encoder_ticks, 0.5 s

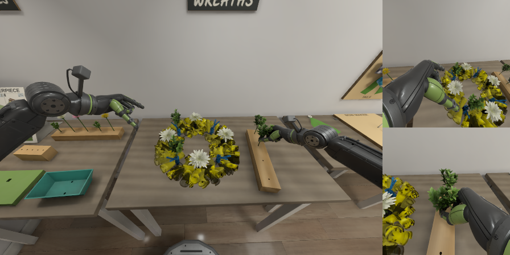R joints 48 74 -54 100 72 -40 59, 538 -347 85, 17 52 -84, 94 -35 -3, 0, tips 21 41 123, 19 55 124, 6 43 74, -9 40 66, -21 39 59. L joints 66 68 -46 116 85 -58 66, 492 195 268, 6 -70 -71, -100 -9 0, 72, tips 15 12 123, 15 -105 124, 6 -43 75, -10 -40 66, -21 -39 59. Torso joints 406. Base. Camera 106 -1 543, 75 0 -66, 0 -100 0
2596,2889,1428,3186,2862,1589,2714,0,21,41,123,19,55,124,6,43,74,-9,40,66,-21,39,59,2798,2822,1521,3365,3010,1391,2802,72,15,12,123,15,-105,124,6,-43,75,-10,-40,66,-21,-39,59,406,0,0,2048

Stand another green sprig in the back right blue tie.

2670,2897,1431,3200,2898,1518,2711,0,21,44,122,19,52,122,6,43,74,-9,40,66,-21,39,59,2796,2822,1520,3365,3009,1393,2802,72,15,12,123,15,-106,124,6,-43,74,-10,-40,66,-22,-39,59,407,0,0,2048
